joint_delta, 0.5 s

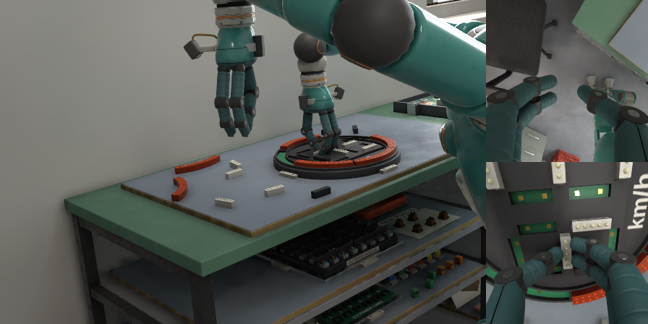R joints 113 71 -74 114 101 -88 -80, 462 -173 55, -6 2 -100, -85 53 6, 6, tips 0 -12 145, 12 11 146, -12 11 146. L joints 150 95 -95 105 -66 106 -49, 450 345 239, 1 5 -100, 0 -100 -5, 24, tips 0 21 145, 12 -20 146, -12 -20 146. Torso joints 354. Base. Camera 85 1278 463, 35 -89 -27, -94 -34 -9

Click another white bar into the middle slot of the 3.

R500500500499501499499509t500495500i500505501m500505501 L500500500500500500500499t500500500i500500500m500500500 B500500500
